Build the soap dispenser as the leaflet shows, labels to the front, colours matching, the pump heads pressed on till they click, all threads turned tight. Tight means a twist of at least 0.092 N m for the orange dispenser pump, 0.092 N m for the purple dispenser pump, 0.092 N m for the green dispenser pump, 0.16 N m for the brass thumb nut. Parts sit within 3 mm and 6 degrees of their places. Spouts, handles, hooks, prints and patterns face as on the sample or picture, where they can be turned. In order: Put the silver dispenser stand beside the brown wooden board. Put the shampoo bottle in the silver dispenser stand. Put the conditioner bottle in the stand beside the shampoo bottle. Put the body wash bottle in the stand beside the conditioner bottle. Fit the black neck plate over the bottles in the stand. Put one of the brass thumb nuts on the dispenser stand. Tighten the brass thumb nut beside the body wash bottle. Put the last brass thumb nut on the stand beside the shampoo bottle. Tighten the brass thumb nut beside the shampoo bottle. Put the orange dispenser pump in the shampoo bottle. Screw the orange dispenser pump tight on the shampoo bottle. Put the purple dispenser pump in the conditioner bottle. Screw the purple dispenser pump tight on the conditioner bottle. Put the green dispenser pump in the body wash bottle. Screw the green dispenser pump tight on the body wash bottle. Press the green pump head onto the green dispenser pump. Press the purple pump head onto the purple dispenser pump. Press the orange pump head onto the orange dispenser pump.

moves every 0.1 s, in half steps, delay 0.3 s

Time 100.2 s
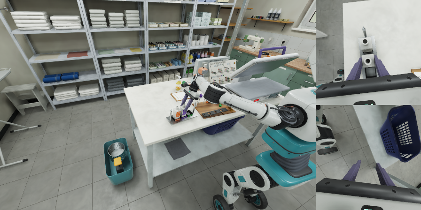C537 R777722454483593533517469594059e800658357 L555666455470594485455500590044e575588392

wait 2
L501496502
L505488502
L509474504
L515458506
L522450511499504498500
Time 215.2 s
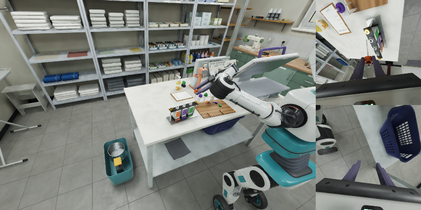C537 R777722454483593533517469594059e800658357 L566626456433572516510530405030e574575379

L436508483477510512500e491526487
L460510490486506508500
L482504496493504504500
hold
hold
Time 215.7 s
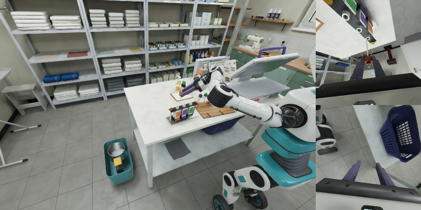C537 R777722454483593533517469594059e800658357 L542628449424565505495502400030e572581373

hold
L501508502502500499500
L501516502503500496500
L500524500
L500530500502500499500
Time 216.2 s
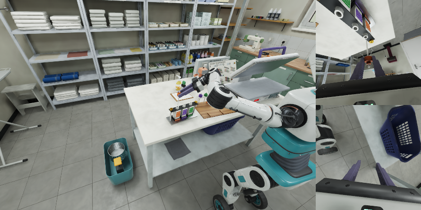C537 R777722454483593533517469594059e800658357 L541629449424565505494501400030e572581373

L500538500e494524501
L502544499
L502548499501500506500
L504548500500500512500
L505546502501502515500
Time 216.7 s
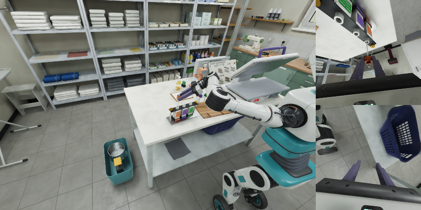C537 R777722454483593533517470594059e800658357 L541638449425566506494502400030e571585373

L504542500502502517500
L502536499501500518500e500522521
L500530500500500516500e502522524
L500522500500500509500
L498514501
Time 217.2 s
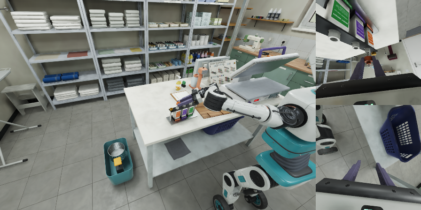C537 R777722454483593533517469594059e800658357 L542650449416554507493502400030e571590379

L493508499
L489504501
L491504500499500494500
L496504500499500487500
L499506498498498480500
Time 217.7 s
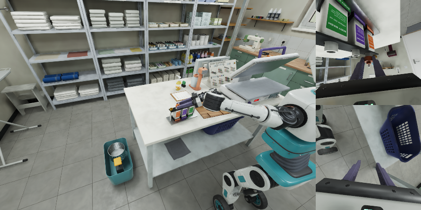C537 R777722454483593533517469594059e800658357 L540654449414550507493502400030e571592380

L501508497498498476500
L502508499498500480500
L503506501500500491500
L504506500500500496500
hold
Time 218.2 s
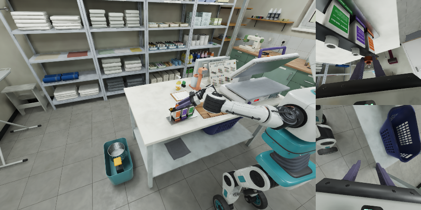C537 R777722454483593533517469594059e800658357 L540655449424564506494502400030e570591376

hold
L500500500500500500500
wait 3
L500500500500500500516
hold
hold
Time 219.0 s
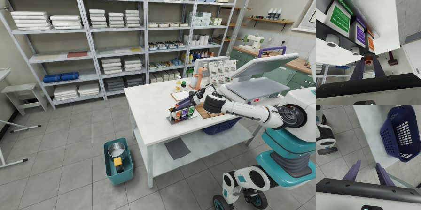C537 R777722454483593533517469594059e800658357 L541655449424564506494502400030e570591376

hold
hold
L501502502499500489500
L503504501498500480500
L502502499498500471500
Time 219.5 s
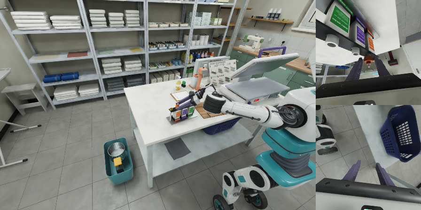C537 R777722454483593533517469594059e800658357 L541655449424564506494502400046e570591376

L502500499500496463500
L502498499505488459500
L504498500508480457500
L504496500514468458500
L502496499516456462500
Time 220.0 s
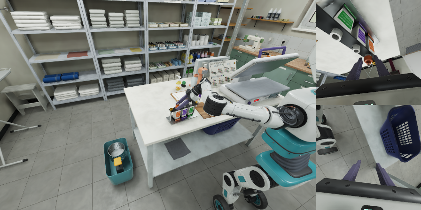C537 R777722454483593533517469594059e800658357 L541655449446584503499503400046e570591372

L502500499515446465500
L503502501513442466500
L503502501510444469500
L502504499507446471500
L500504500503454476500e505492522
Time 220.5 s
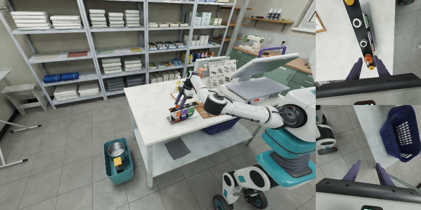C537 R777722454483593533517469594059e800658357 L542655449480598500544510411046e570591375

L500504500501468481500
L501502502501482490500
L500502500
hold
hold
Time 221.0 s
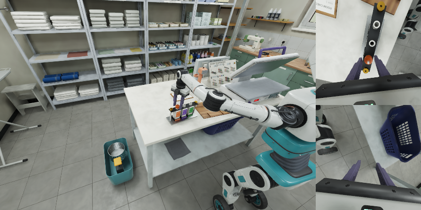C537 R777722454483593533517469594059e800658357 L542656449500600500575500434046e571590379

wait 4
L499500498
hold
hold
hold
L500500500500458500496
L500500500500418500500
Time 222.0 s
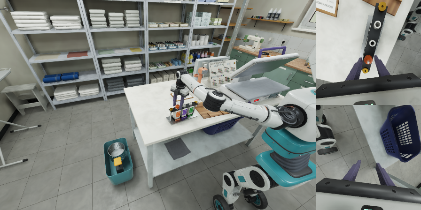C537 R777722454483593533517469594059e800658357 L542656449500600500575500434046e571590379

L500502500500406500500
L500502500500404500500
L500500500500404500500
L500498500500404500500
L500500500500404500500e501492502
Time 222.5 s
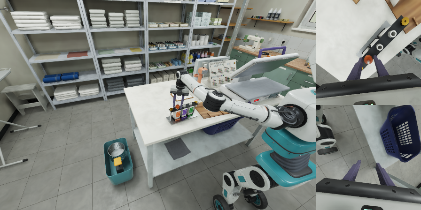C537 R777722454483593533517469594059e800658357 L542656449500600500600500495042e571590379

L500500500500404500500
L501498502500404500500
L500500500500404500500
L500502500498404501500
L500500500498402501500
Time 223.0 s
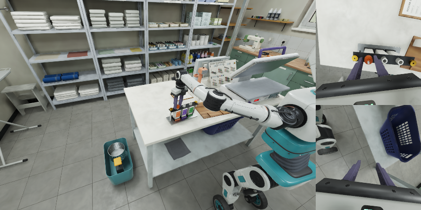C537 R777722454483593533517469594059e800658357 L542656449500600500564499577042e571590379

L500500500500402500500
L500500500500404500500e503490496
L500500500500404500500
L500498500500412500500
L500500500500446500500
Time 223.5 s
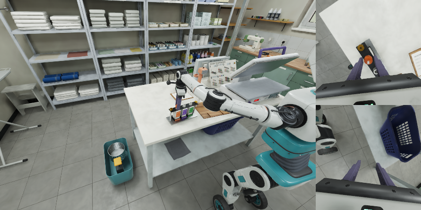C537 R777722454483593533517469594059e800658357 L542656449500600500467500594042e571589379

L500500500500482500500
hold
L500500500500500500487
hold
hold
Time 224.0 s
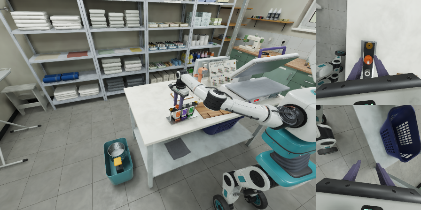C537 R777722454483593533517469594059e800658357 L542656449500600500438500578042e571588379

hold
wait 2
L500500500500506500500
L500500500500542500500
L500500500500580500500
L500500500500596500500
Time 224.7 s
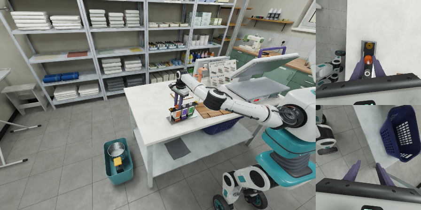C537 R777722454483593533517469594059e800658357 L542656449500600500439500579031e571589379

L500500500500598500500
L500500500500598500500
L500500500500600500500e500500500
L500500500500600500500
L500500500500598500500
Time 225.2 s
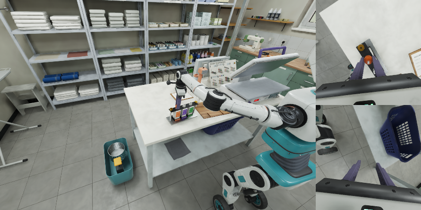C537 R777722454483593533517469594059e800658357 L542656449500600500512500599031e571590379

L500502500500598500500
L500502500500598500500e501498497
L500500500500598500500
L500500500500600500500
L500500500500600500500
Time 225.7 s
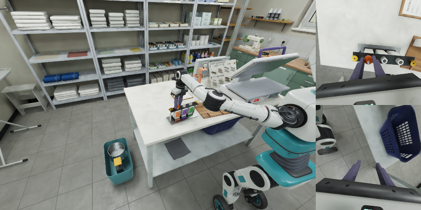C537 R777722454483593533517469594059e800658357 L542656449500600500588500548031e571590379

L500500500500598500500
L498500501500598500500
L498500501500598500500e501496502
L500500500500598500500
L500500500500600500500
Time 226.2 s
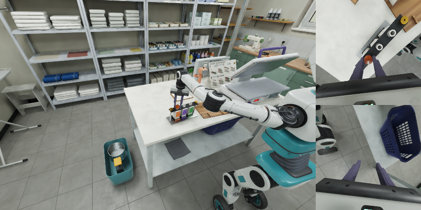C537 R777722454483593533517469594059e800658357 L542656449500600500590500456031e571591379

L500500500500600500500
L500500500500598500500
L500500500500598500500
L500500500500598500500e500498500
L500500500500598500500
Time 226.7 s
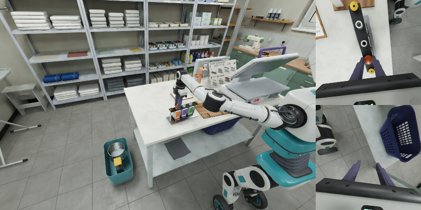C537 R777722454483593533517469594059e800658357 L542656449500600500507500400031e571591379

L500500500500592500500
L500500500500558500500
hold
hold
hold
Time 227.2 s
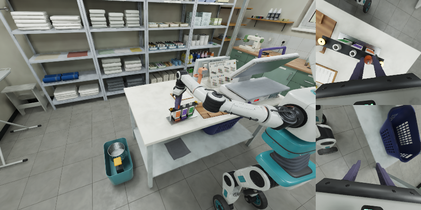C537 R777722454483593533517470594059e800658357 L542656449500600500434500425031e571592379

L500500500500500500511
hold
hold
hold
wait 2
L500500500500478500500
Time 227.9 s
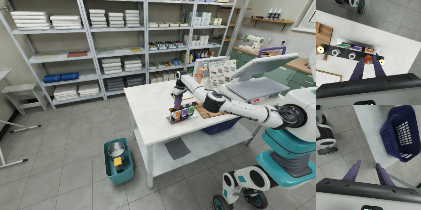C537 R777722454483593533517469594059e800658357 L542656449500600500432500427042e571592379

L500500500500436500500
L500500500500410500500
L500500500500404500500e501492502
L500500500500402500500
L500498500500400500500
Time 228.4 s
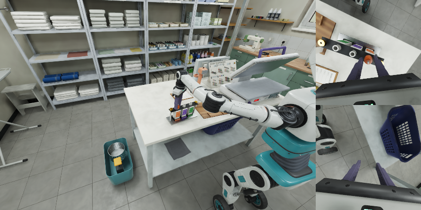C537 R777722454483593533517469594059e800658357 L542656449500600500458500409042e571592379

L500500500500400500500
L500502500500402500500
L500500500500402500500
L500500500500402500500e501492502
L500500500500402500500
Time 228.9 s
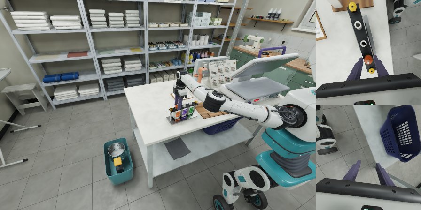C537 R777722454483593533517469594059e800658357 L542656449500600500550500413042e571591379

L500500500500400500500
L500500500500400500500
L500500500500402500500
L500500500500402500500
L500500500500402500500
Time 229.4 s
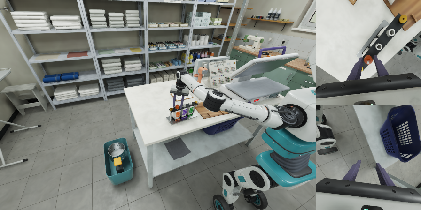C537 R777722454483593533517469594059e800658357 L542656449500600500600500490042e571590380

L500500500500402500500e501496497
L500500500501402502500
L500500500501402502500
L499500498500400500500
L500500500499400498500e502494504
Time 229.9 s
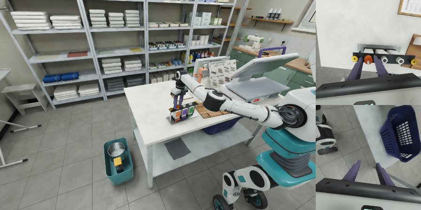C537 R777722454483593533517469594059e800658357 L542656449500600500566500575042e571590379

L501500502500402500500
L500500500500402500500
L499500498500402500500
L500500500500424500500
L500500500500464500500
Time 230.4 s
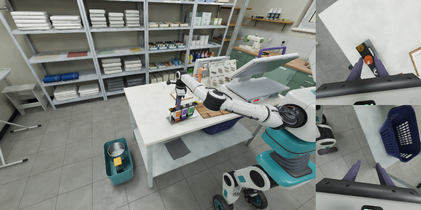C537 R777722454483593533517469594059e800658357 L542656449500600500468500595042e571589379

hold
hold
L500500500500500500487
hold
hold
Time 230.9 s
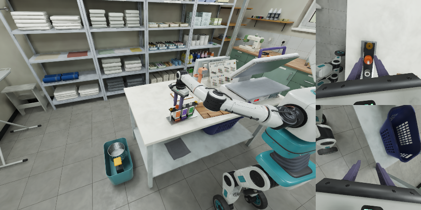C537 R777722454483593533517469594059e800658357 L542656449500600500438500578042e571589379

hold
L500500500500524500500
L500500500500564500500e501494502
L500500500500590500500
L500500500500598500500
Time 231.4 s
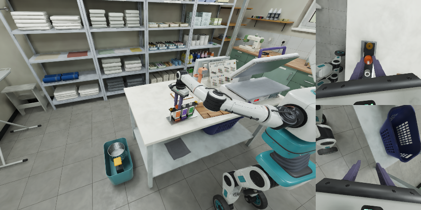C537 R777722454483593533517469594059e800658357 L542656449500600500444500583031e571590379

L500500500500598500500
L500500500500598500500
L500500500500600500500
L500500500500600500500
L500500500500598500500e501494502
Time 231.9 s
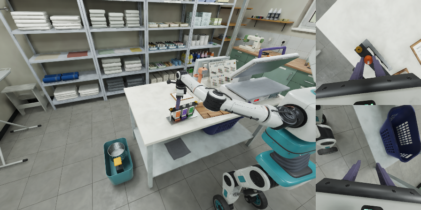C537 R777722454483593533517469594059e800658357 L542656449500600500531500595031e571590379

L500500500500598500500
L500500500500598500500
L500500500500598500500
L500500500500600500500
L500500500500600500500
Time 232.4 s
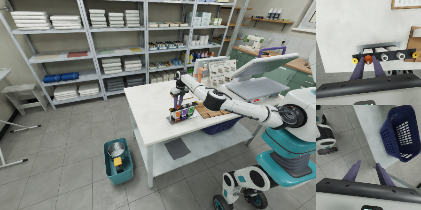C537 R777722454483593533517469594059e800658357 L542656449500600500595500530031e571590379

L500500500500598500500
L500500500500598500500
L500500500500598500500e501494502
L500500500500598500500
L500500500500600500500
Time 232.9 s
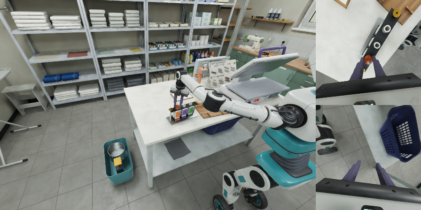C537 R777722454483593533517469594059e800658357 L542657449500600500574500433031e571591379

L500500500500600500500
L500500500500598500500
L500500500500598500500
L500500500500598500500
L500500500500598500500
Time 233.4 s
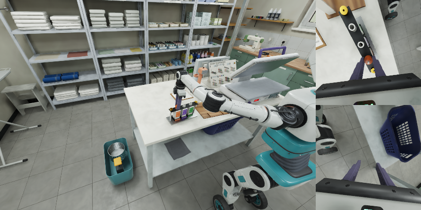C537 R777722454483593533517469594059e800658357 L542657449500600500498500400031e571591379

L500500500500576500500e501496497
L500500500500536500500
hold
hold
L500498500500500500512
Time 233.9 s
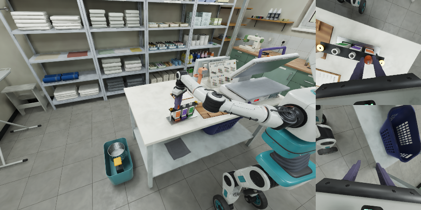C537 R777722454483593533517470594059e800658357 L542657449500600500432500427031e571591379

hold
hold
L500500500
L500500500500492500500
L500500500500458500500
L500500500500422500500
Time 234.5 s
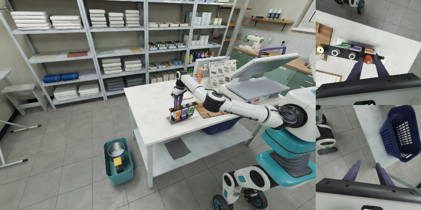C537 R777722454483593533517469594059e800658357 L542657449500600500432500427043e571591379

L500502500500404500500
L500502500500400500500
L500500500500402500500e502492499
L500500500500402500500
L500498500500402500500
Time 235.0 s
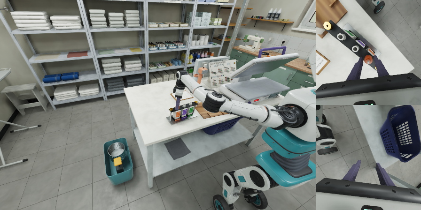C537 R777722454483593533517469594059e800658357 L542657449500600500495500400043e571592379

L500500500500402500500
L500500500500400500500
L500500500500400500500
L500500500500402500500
L500500500500402500500e501496497
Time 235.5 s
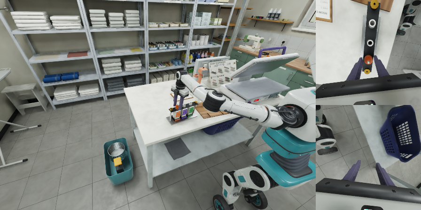C537 R777722454483593533517469594059e800658357 L542657449500600500578500438043e571591379

L500500500500402500500
L500500500500402500500
L500500500500400500500
L500500500500400500500e502492499
L500500500500402500500
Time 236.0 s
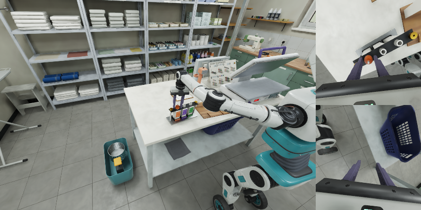C537 R777722454483593533517470594059e800658357 L542657449500600500596500527043e571590379

L500498500498402501500
L500500500498402501500
L500502500500402500500
L500500500501402502500
L500500500500402500500
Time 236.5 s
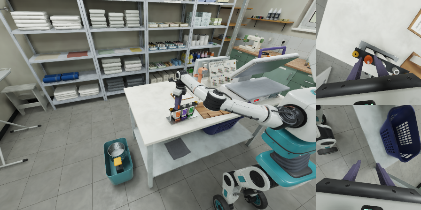C537 R777722454483593533517469594059e800658357 L542657449500600500534500594043e571589380

L500500500500400500500
L500500500500408500500e501490502
L500500500500444500500
hold
L499500498500498500500
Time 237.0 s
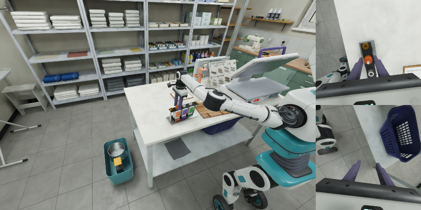C537 R777722454483593533517470594059e800658357 L542657449500600500445500583043e571589379

L500500500500500500486
hold
L500500500
hold
hold
hold
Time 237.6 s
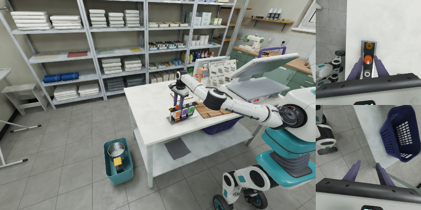C537 R777722454483593533517469594059e800658357 L542657449500600500438500578031e571589379

L500500500500506500500
L500500500500542500500
L500500500500580500500
L500500500500596500500
L500500500500598500500
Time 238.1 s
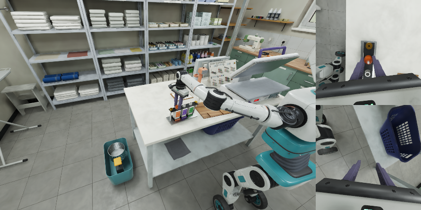C537 R777722454483593533517469594059e800658357 L542657449500600500457500590031e571589379

L500500500500598500500
L500500500500600500500
L500500500500600500500
L500500500500598500500e501494502
L500500500500598500500
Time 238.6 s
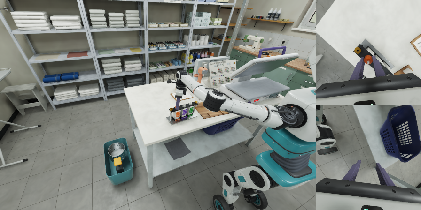C537 R777722454483593533517469594059e800658357 L542657449500600500540500592031e571590379

L500500500500598500500
L500500500500598500500
L499500498500600500500
L500500500500600500500
L500500500500598500500
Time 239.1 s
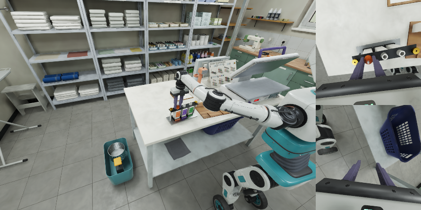C537 R777722454483593533517469594059e800658357 L542657449500600500598500521031e571590379

L500500500500598500500
L500500500500598500500e500498500
L500500500500598500500
L500500500500600500500
L500500500500600500500
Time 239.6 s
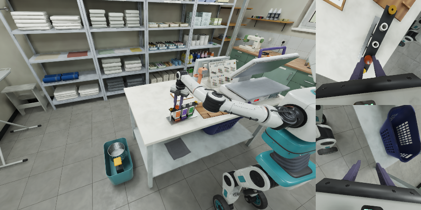C537 R777722454483593533517469594059e800658357 L542657449500600500574500433031e571591379

L500500500500598500500
L500500500500598500500e501494502
L500500500500598500500
L500498500500598500500
L500500500500592500500
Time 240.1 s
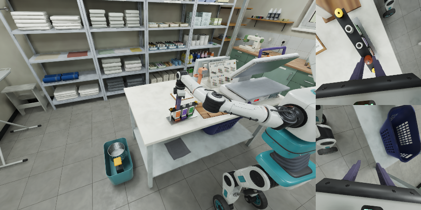C537 R777722454483593533517469594059e800658357 L542657449500600500488500401031e571591379

L500500500500558500500
hold
hold
hold
L500500500500500500512
